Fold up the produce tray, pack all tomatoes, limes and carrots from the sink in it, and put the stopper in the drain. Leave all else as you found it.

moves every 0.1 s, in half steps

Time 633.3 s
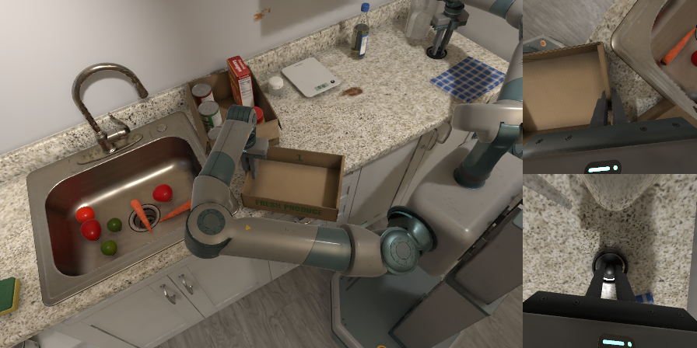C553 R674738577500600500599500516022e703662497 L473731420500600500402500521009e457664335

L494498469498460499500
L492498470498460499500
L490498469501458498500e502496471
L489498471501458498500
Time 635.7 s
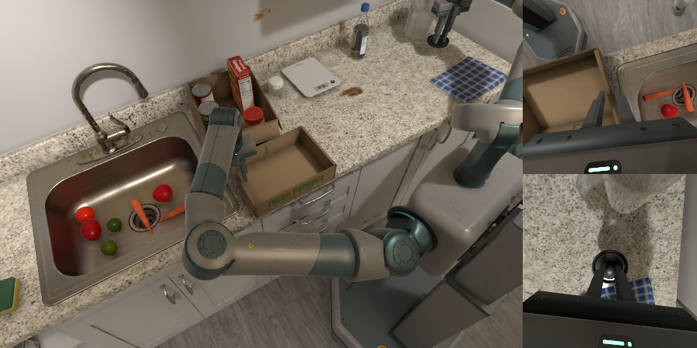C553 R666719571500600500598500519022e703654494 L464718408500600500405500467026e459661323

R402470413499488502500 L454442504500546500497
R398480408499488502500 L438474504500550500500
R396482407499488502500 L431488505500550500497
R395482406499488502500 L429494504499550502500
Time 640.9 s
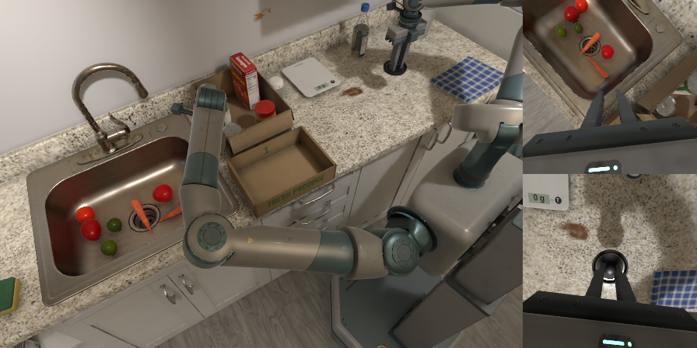C553 R611711522500600500591500541022e688632487 L437702418468594515512489599028e459660328

L526478418503542527509
L532484415503544527500
L535486414503544527509
L536488412503544527500
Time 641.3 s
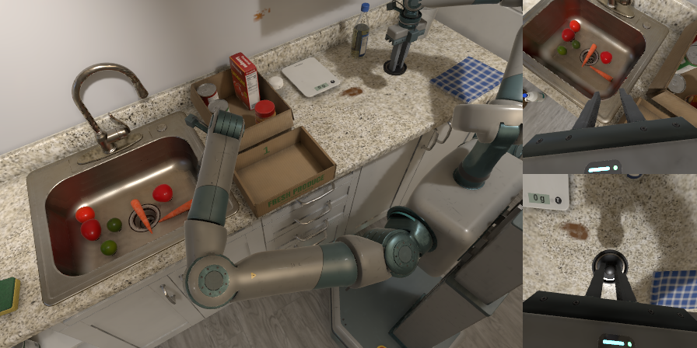C553 R610711522500600500591500541022e688632487 L441700407459588524534490594046e460665309

L538488413503542527509
L538488413501542526500
L537488415501542526505
L533488425502538522500
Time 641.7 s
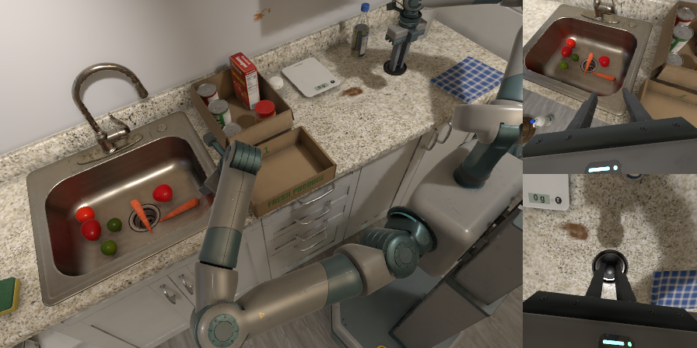C553 R610711522500600500591500541022e688632487 L447698391453580538559496581060e464675291

L529492436501530519500
L519494458500520512500
hold
hold
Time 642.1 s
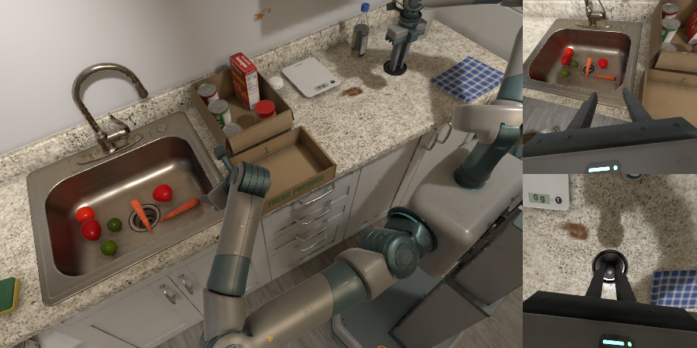C553 R610711522500600500591500541022e688632488 L450697385453577543568500574060e468683280

hold
hold
L504498498
B500502499
B500509496
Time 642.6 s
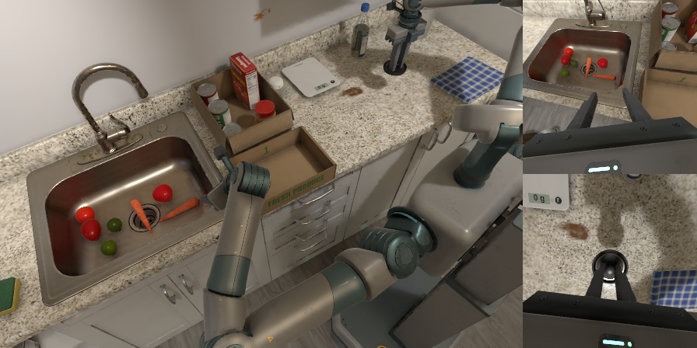C553 R610711522500600500591500541022e688632487 L450697385453577543568500574060e467683280

B501519491
R498496496 B502529486
R494494494501500498500 B502539482
B502547478
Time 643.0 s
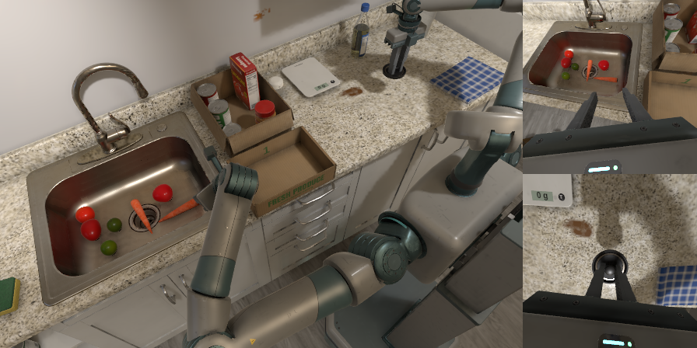C553 R608711516500600500593500538022e683632478 L442697385454577545570501571060e456683279

B503554474
B504560471
B504565469
B505569468
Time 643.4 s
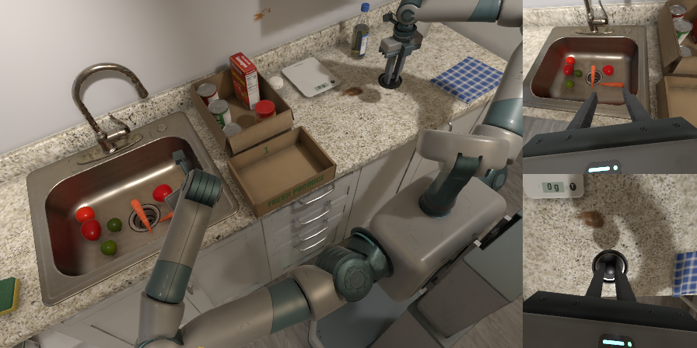C553 R602711504500600500595500531022e673632458 L427697384458577548575500566060e430683279

B505571467
B505571466
B504570467
B504567468
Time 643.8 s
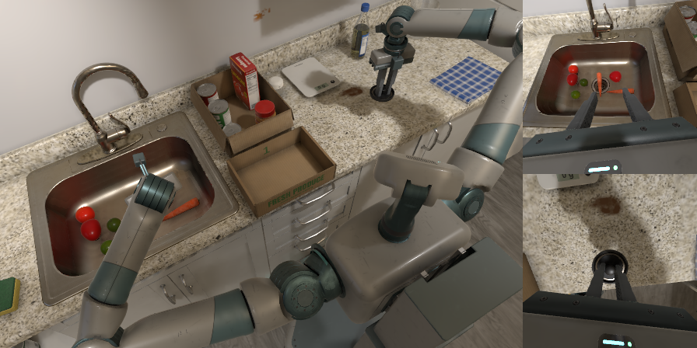C553 R590711486500600500598500521022e658632436 L403697386463577552582500557060e398683281

B504564470
B504558472
B503552475
B503544479
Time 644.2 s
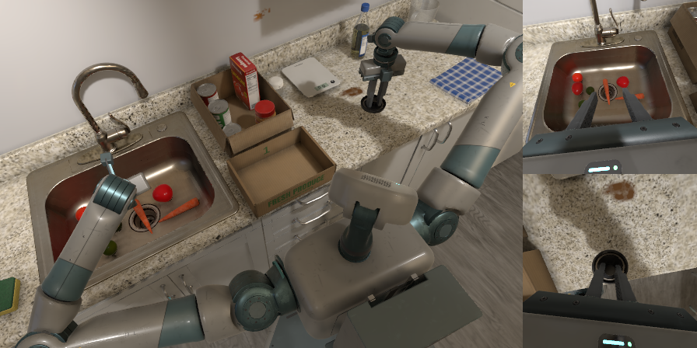C553 R579711474500600500599499513022e643632418 L385698389468577555586500550060e372683284

B502535483
B501526488
B500516492
hold
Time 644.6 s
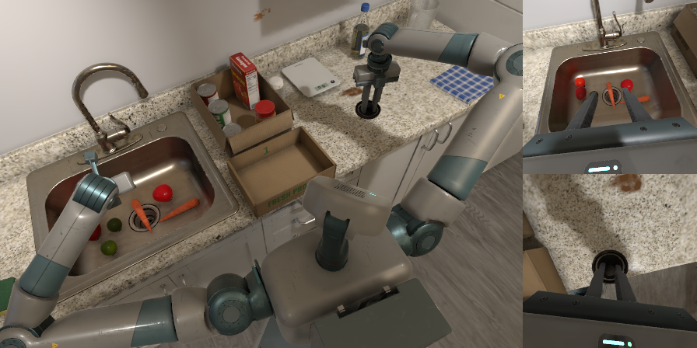C553 R575711468500600500600500509022e636632410 L378697391470577556588500547060e360682287

hold
hold
hold
hold
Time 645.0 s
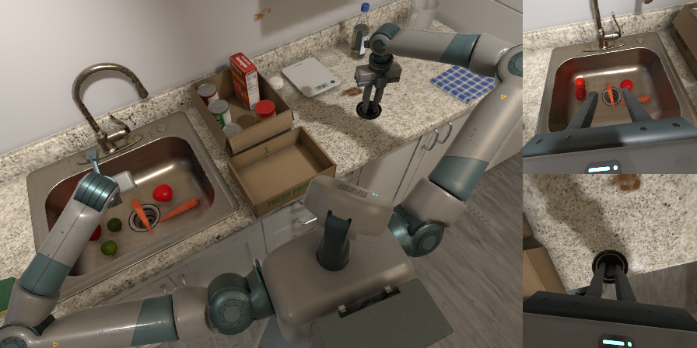C553 R576711468500600500600500508022e636632410 L378697392470577556588500547060e360683287

hold
hold
hold
hold
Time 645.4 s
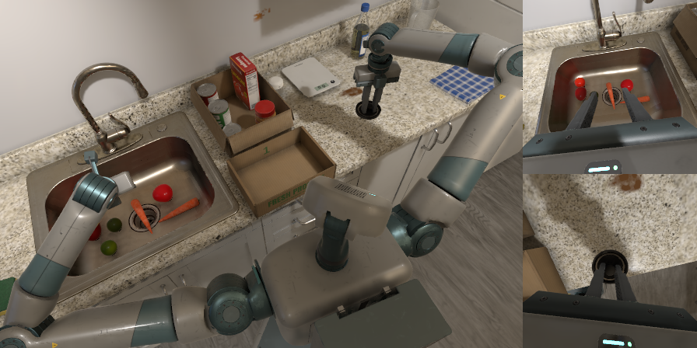C553 R575711468500600500600500509022e636632410 L378697391470577556588500547060e360683287

L498500503497500498500
L492504509491498495500
L481516526481496489500
L473528540472494484497
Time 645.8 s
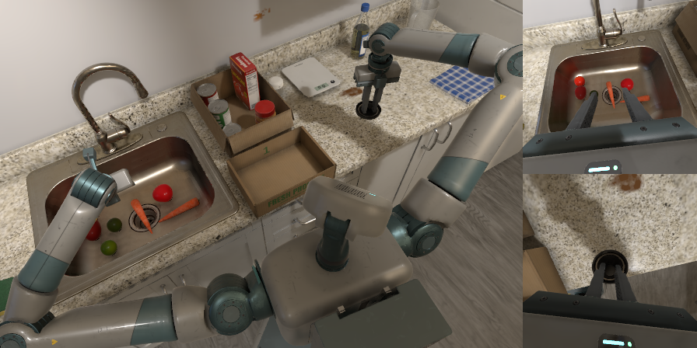C553 R575711468500600500600500509022e636632410 L377698392471579554588500547060e360681290

L464544551465494480500
L461558556462494478500
L458572559460494477500
L458584559461492476500
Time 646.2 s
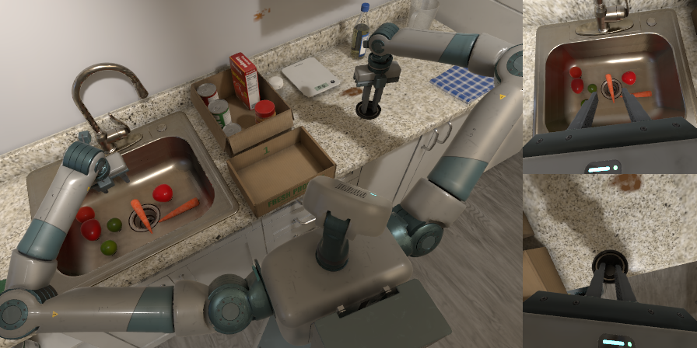C553 R575711468500600500600500509022e636632410 L371705401479591537587500550057e359676303

L459598557461492476500e505484604
L460608555461492476500
L462614554463494479500
L465620549467494481500
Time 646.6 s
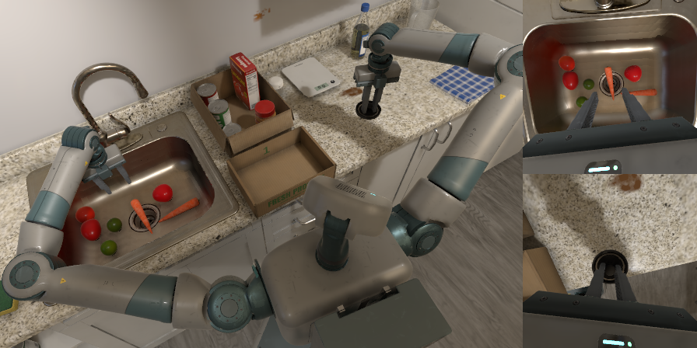C553 R575711468500600500600500509022e636632409 L364723411493599512584499554057e360674320

L474626538476496486500
L483626522484496491500
L492610509e499538530
L497586501e498530512
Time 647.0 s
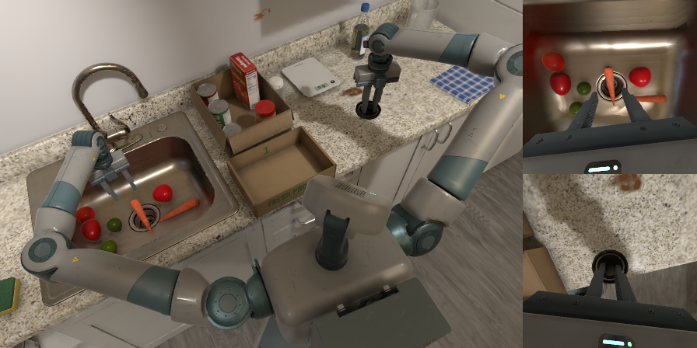C553 R575711468500600500600500509022e636632409 L360744416500600500583500556057e361680331

L500552500500500500500e500516509
hold
hold
hold
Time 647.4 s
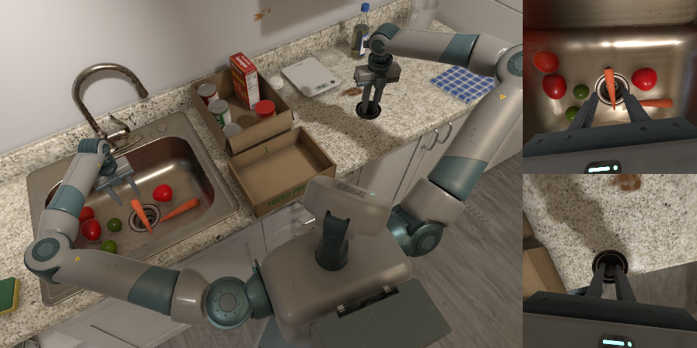C553 R575711468500600500600500509022e636632409 L360750417500600499583500556057e361682332

hold
hold
hold
L501496498
L503496499
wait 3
L502514497500500500497
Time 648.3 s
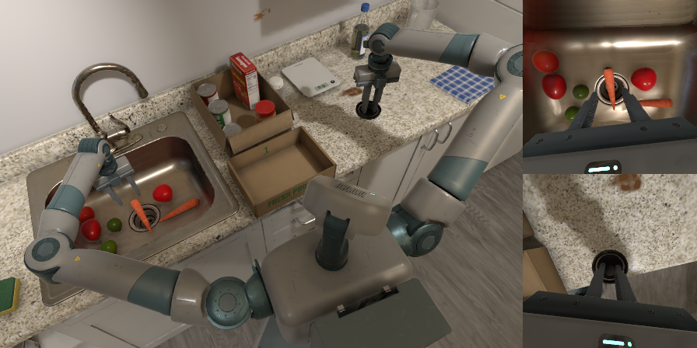C553 R575711468500600500600500509022e636632409 L360750417500600499583500556056e361682332

L502534497
L503566495500500500497
L503592495
L503604495500500500497
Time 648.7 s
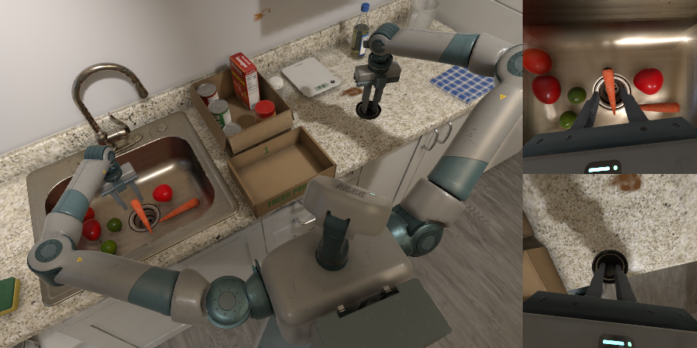C553 R575711468500600500600500509022e636632409 L360759417500600499583501556051e361685332

L503604495
L502586497502500501497e500530509
L502566497
L501538498502500501497
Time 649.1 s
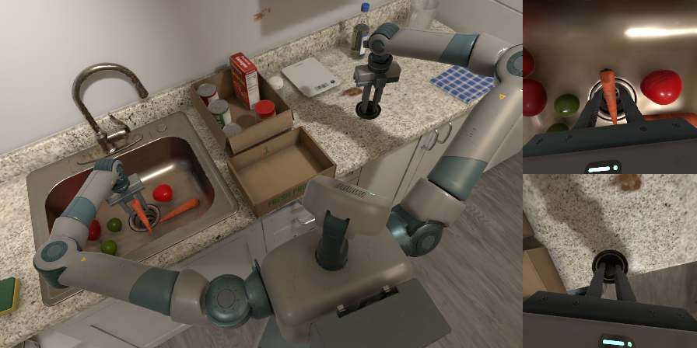C553 R575711468500600500600500509022e636632409 L361775416500600499583501556042e360690332

hold
L501504498500500500497
hold
L501498498500500500497
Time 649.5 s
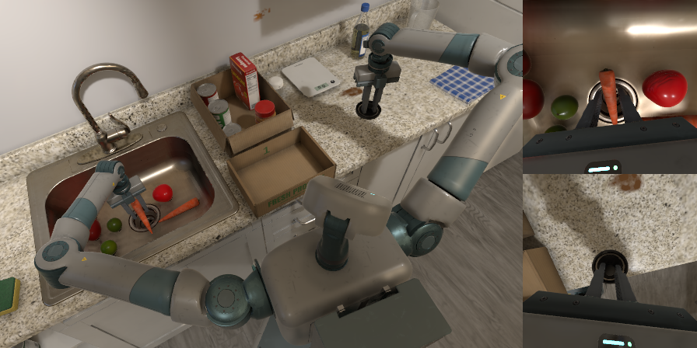C553 R575711468500600500600500509022e636632409 L361776416500600499583501556039e360691333

hold
L501498498500500500497
hold
L501498498500500500497
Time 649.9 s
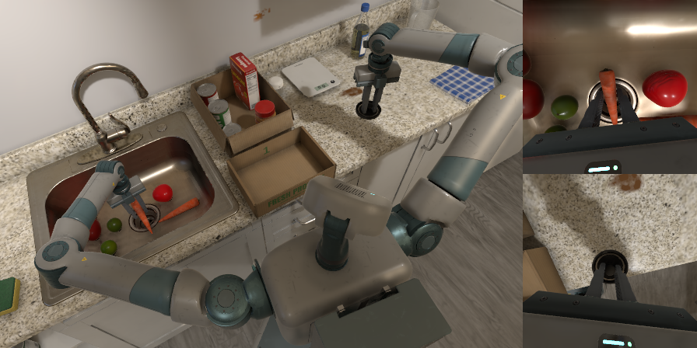C553 R575711468500600500600500509022e636632409 L361776416500600499583501556030e360691333

hold
L500496500500500500497
hold
L501496498500500500497
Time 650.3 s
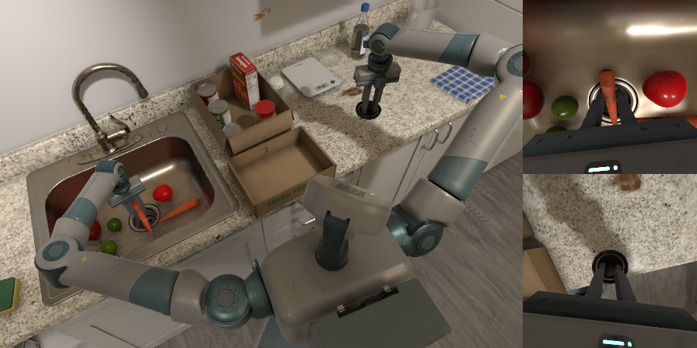C553 R575711468500600500600500509022e636632409 L361776416500600499583501556027e360691333

hold
hold
L501498498
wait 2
L501476498
L503450499
L502412501
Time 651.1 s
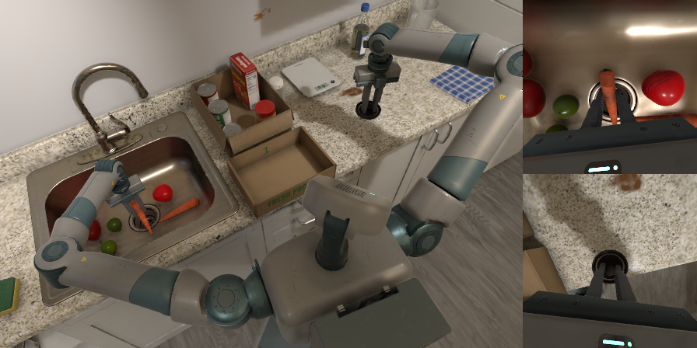C553 R575711468500600500600500509022e636632409 L361775416500600499583501556027e360691332

L501382498
L501362498e505450496
L501352498e508442502
L503348499500500500500e510440503
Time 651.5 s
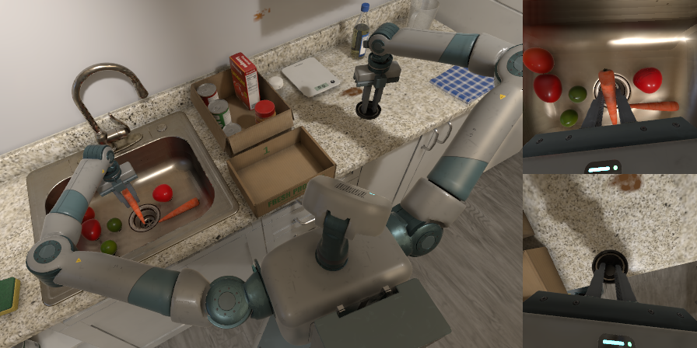C553 R575711468500600500600500509022e636632409 L361754416500600500583500556027e361683331

L508350498500498500500e511444509
L523354497500494500500e514442512
L542362494500488500500e515442513
L576384492500476500500
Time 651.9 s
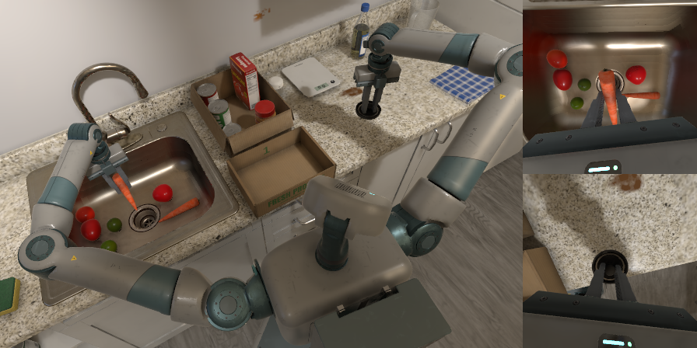C553 R575711468500600500600500509022e636632409 L363731416500600500581500558027e363674331

L607412489500466500500
L629438488500460500500
L639454486498456499500
L645464488498454499500e518460524
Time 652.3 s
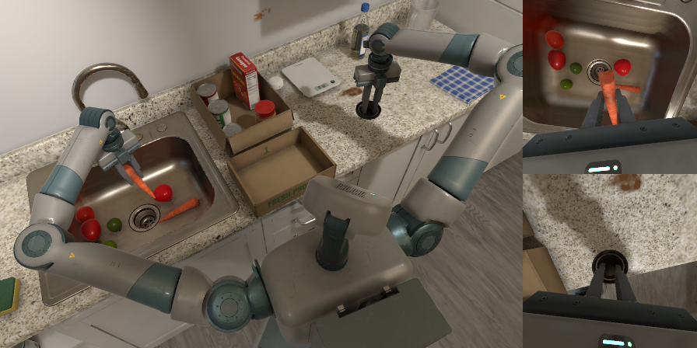C553 R575711468500600500600500509022e636632409 L381719415499600500568500573027e365668332

L648468487498452499500e523454529
L649470485501452498500
L650470483501452498500
L650472483499452497500
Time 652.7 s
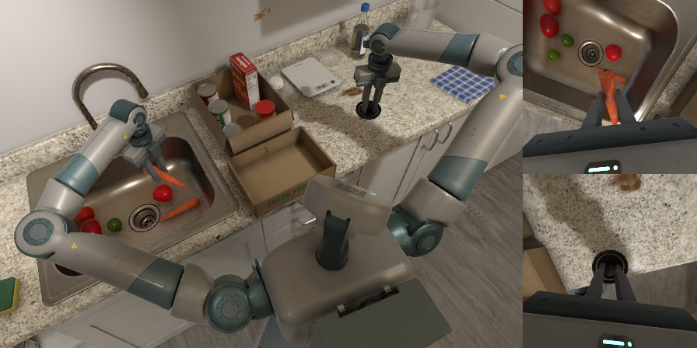C553 R575711468500600500600500509022e636632409 L404714412499600500547500588027e368660337

L650474486499452497500e540446550
L650478486499452497500e547442554
L650478486501452498500e555436557
L650480486501452498500e561436560
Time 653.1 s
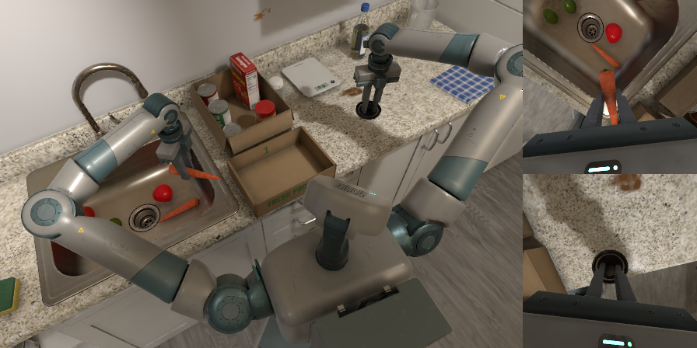C553 R575711468500600500600500509022e636632409 L428710410499600500522500598027e375651345

L650480486499452497500e568434562
L650482486499452497500
L650484486499452497500
L650486486501452498500
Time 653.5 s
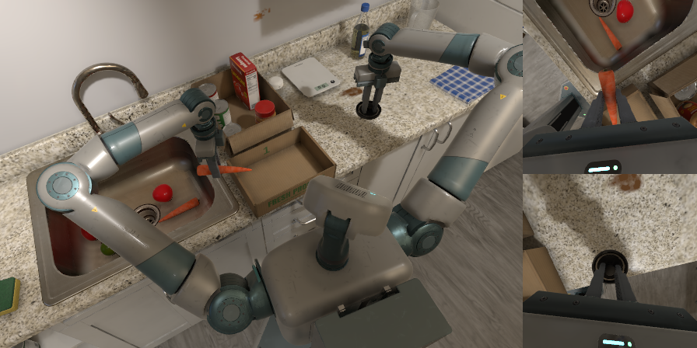C553 R575711468500600500600500509022e636632409 L452707408499600500495500600027e387640354

L651486484501452498500e600430559
L651490484501452498500e607430554
L647498484499452497500e612434550
L627532487499458497500
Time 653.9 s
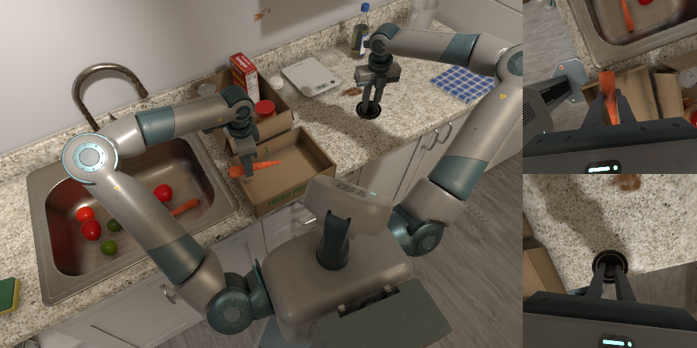C553 R575711468500600500600500509022e636632409 L476705406499600500469500595027e404628363

L603570489499466497500
L567608492501478498500
L538630494e535532564
L516630495e520542557
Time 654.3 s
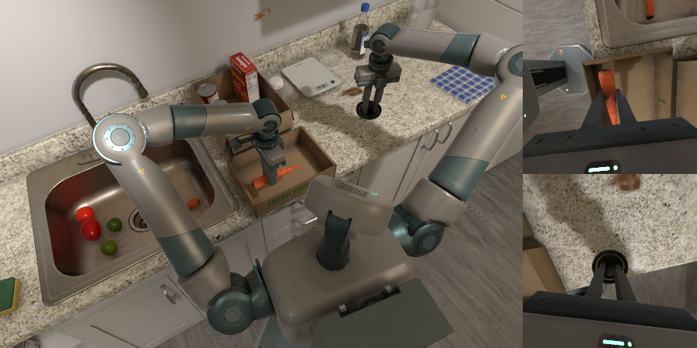C553 R575711468500600500600500509022e636632409 L489719405499600500455500589027e415627372

L506618497e514544552
L502590497e509538542
L499564497e506528531
L498536496
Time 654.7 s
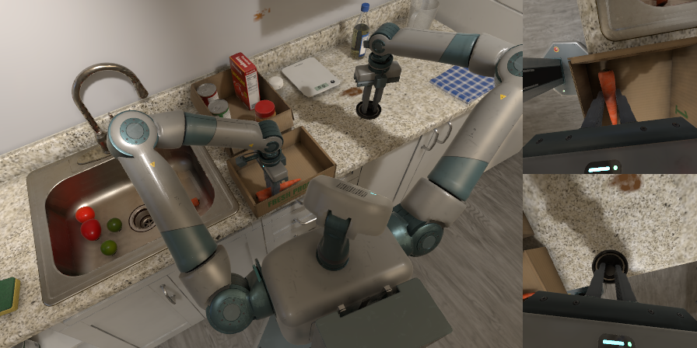C553 R575711468500600500600500509022e636632409 L490736405500600500454500589027e417633379

hold
L499504497
hold
hold
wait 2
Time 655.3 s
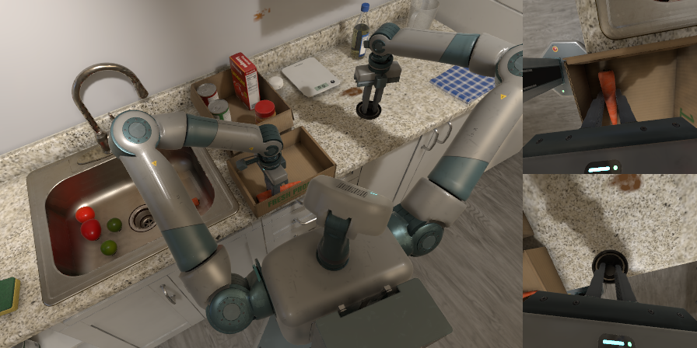C553 R575711468500600500600500509022e636632409 L490738405500600500455500589027e417634380

L498500496
hold
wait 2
L498498499500500500512
hold
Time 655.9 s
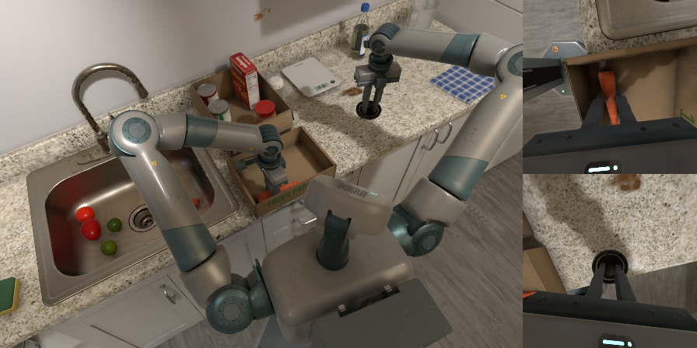C553 R575711468500600500600500509022e636632409 L490738405500600500455500589027e417634380

hold
L499498497
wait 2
L499494497
L499476497
